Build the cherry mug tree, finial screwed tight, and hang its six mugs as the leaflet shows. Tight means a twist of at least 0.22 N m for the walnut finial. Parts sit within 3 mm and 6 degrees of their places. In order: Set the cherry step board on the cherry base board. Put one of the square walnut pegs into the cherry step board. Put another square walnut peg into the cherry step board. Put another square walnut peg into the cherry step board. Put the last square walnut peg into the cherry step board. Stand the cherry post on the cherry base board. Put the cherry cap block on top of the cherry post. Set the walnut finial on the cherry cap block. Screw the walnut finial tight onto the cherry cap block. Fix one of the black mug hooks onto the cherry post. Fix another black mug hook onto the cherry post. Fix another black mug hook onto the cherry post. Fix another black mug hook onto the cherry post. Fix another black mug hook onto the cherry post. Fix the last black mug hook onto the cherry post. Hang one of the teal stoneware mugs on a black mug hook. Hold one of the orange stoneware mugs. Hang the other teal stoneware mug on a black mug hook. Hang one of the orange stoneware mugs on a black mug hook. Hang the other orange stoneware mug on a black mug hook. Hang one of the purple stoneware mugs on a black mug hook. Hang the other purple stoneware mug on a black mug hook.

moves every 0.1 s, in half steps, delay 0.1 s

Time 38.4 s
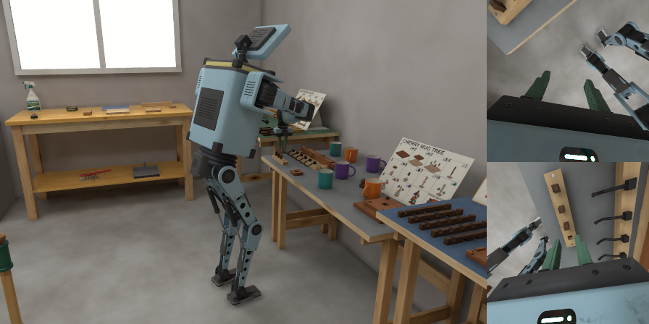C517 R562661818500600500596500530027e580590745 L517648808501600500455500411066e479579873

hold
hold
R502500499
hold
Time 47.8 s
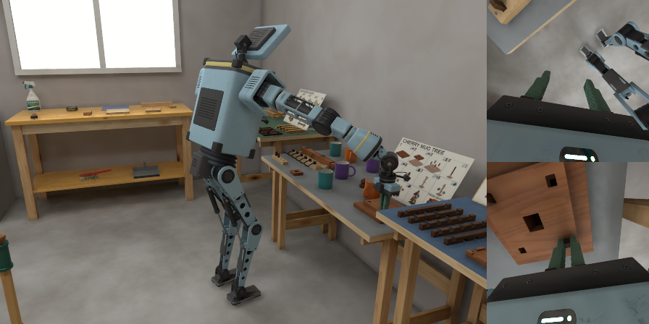C517 R651672610500600500530500405011e590582639 L517648808501600500455500411066e479579873

hold
hold
hold
hold
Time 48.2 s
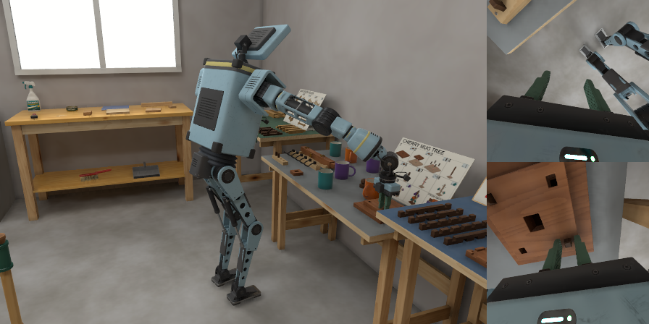C517 R651672610500600500530500405025e590582639 L517648808501600500455500411066e479579873

hold
R501502497
R501488497
R501468497
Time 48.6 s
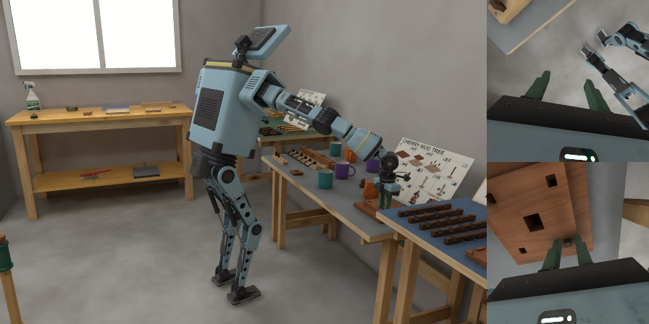C517 R651672609500600500530500405027e589580637 L517648808501600500455500411066e479579873

R498454505
R489464527
R483480552
R477484573
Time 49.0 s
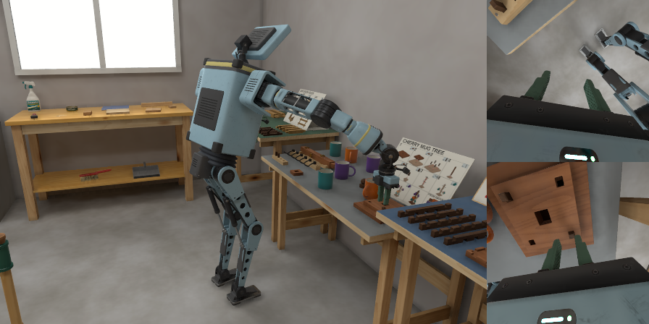C517 R649664615500600500530500405027e584570629 L517648808501600500455500411066e479579873

R471482589
R468480601504490498500
R464478612508474494500
R464478621513460490500
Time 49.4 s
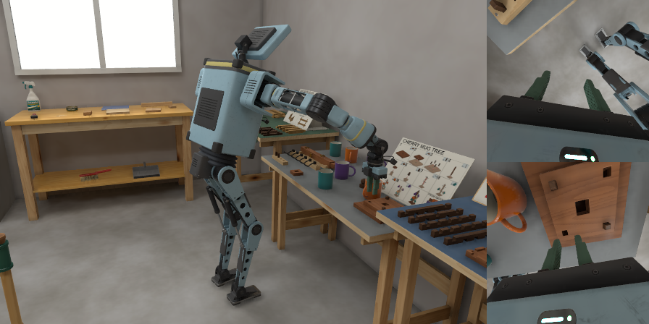C517 R643660636502600502539501408027e577563622 L517648808501600500455500411066e479579873

R463478624518450487500
R463476624520444486500
R463476624518444487500
R461476624518444487500
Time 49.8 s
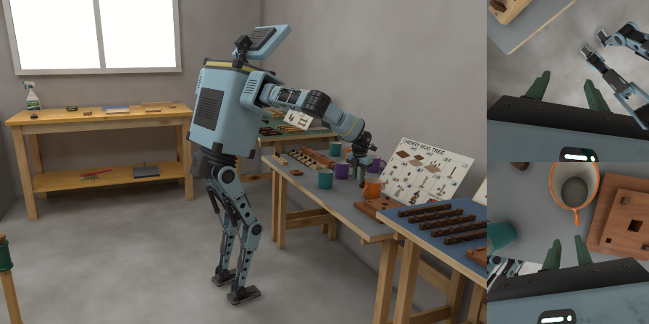C517 R635655663509598517572506431027e573560619 L517648808501600500455500411066e479579873

R461476624520444486500
R460476623520444486500
R460476623518444487500
R464478607516450488500
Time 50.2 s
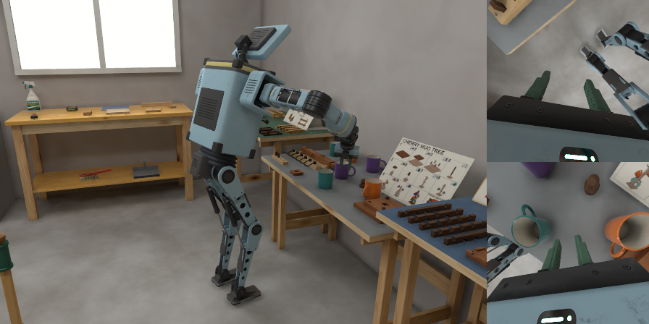C517 R626649691508593535595504468027e576561621 L517648808501600500455500411066e479579873

R472484582513462490500
R484490550508476494500
R492496521
hold
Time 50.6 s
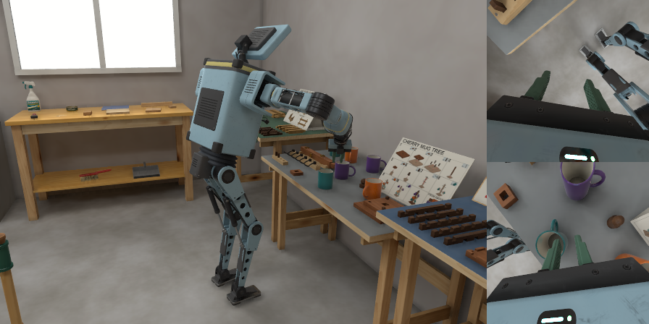C517 R622647703505591542599500487027e579563623 L517648808501600500455500411066e479579873

hold
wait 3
R501502497
hold
hold
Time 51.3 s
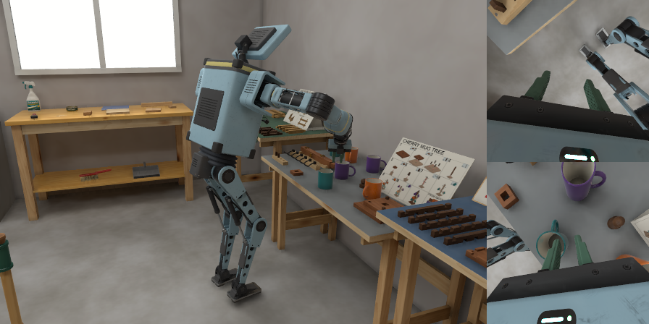C517 R622647703505591542599500487027e579563623 L517648808501600500455500411066e479579873

hold
B499499503
B498496513
B495491528
B493487542
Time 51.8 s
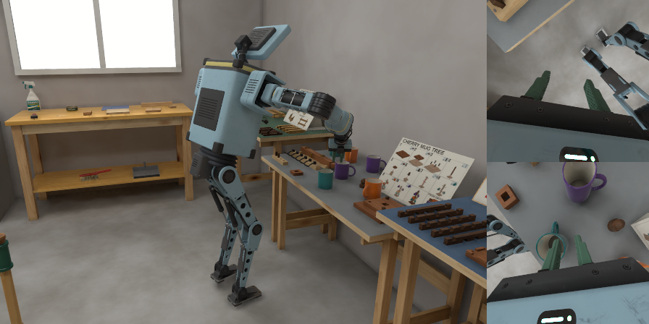C517 R624647707504591542600500491027e583563625 L514648807501600500459500409066e473579871

R501500497 B491483553
B489480562
B488478568
B488477571
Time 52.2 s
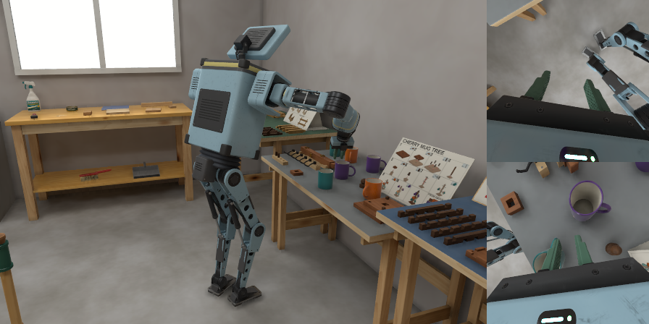C517 R628647723496591542600500510027e603563635 L502648802501600500476500403066e450579857

B489477571
B489479568
B490481562
B491483552
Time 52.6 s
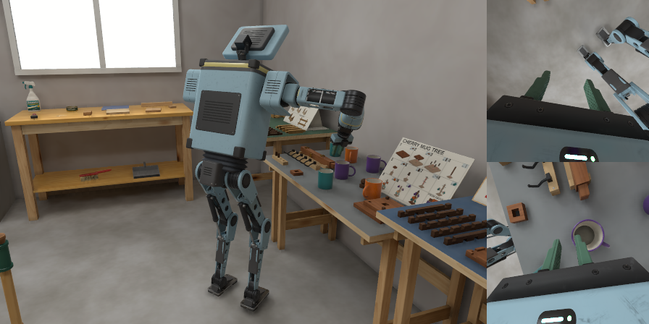C517 R630647742487591540595500530027e623563652 L489648793501600500497500400066e427579836

B493487541
B495492528
B498496513
hold
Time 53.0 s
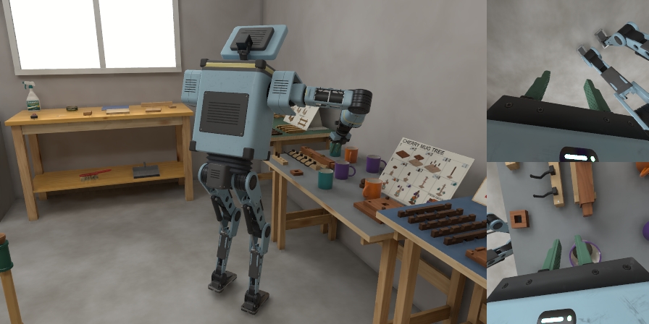C517 R629647750483591539592500539027e631563660 L485648788501600501506501400066e419579826

hold
hold
hold
R484502517498490496500
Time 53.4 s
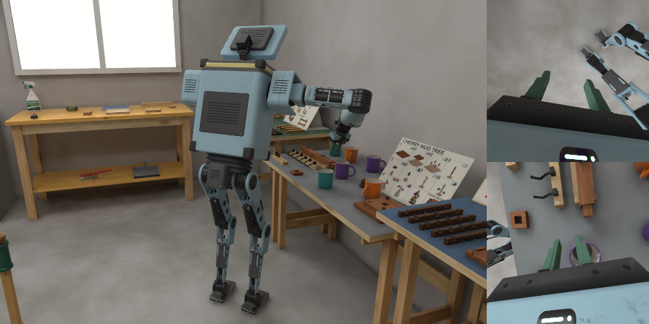C517 R629647750484591539592500538027e631563660 L485648789500600500506500400066e419579826

R463506539497478495500
R443510562496468491500
R429512575494458487500
R422512583493454486500
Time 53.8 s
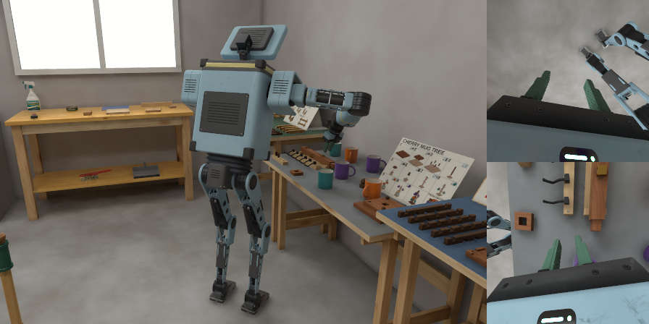C517 R617649763481593532581496559027e634569673 L485648789500600500506500400066e419579826

R423512585495454485500e508536616
R422512583496454486500
R424512582494454487500
R424514582493456486500
